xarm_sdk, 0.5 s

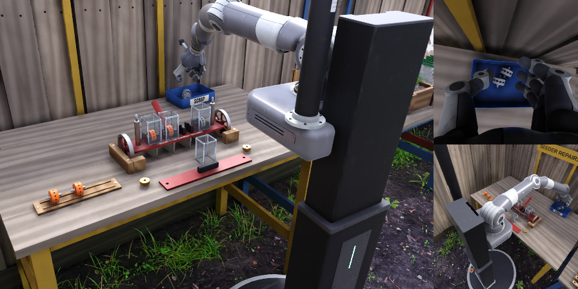R 951 -71 122, 57 -2 -82, 16 -98 14, 47, tips 0 -36 176, 30 34 178, 0 34 178, -30 34 178. Base. Camera -634 756 719, 74 -48 -47, -52 -85 4
arm.set_servo_cartesian([951.0, -70.7, 122.0, 170.4, -33.4, 14.6])
arm.set_gripper_position(262)
arm.move_thumb(0.0, -35.8, 176.1)
arm.move_index(30.3, 34.5, 178.3)
arm.move_middle(0.0, 34.4, 178.2)
arm.move_ring(-30.3, 34.2, 177.9)
base.move(0.0, 0.0, 0.0)

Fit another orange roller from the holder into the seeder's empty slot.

arm.set_servo_cartesian([880.2, 11.4, 163.3, 172.8, -26.1, 30.6])
arm.move_thumb(0.0, -36.1, 176.1)
arm.move_index(30.3, 33.7, 178.3)
arm.move_middle(0.0, 34.1, 178.0)
arm.move_ring(-30.3, 33.2, 177.9)
base.move(-0.1, 0.0, 0.0)
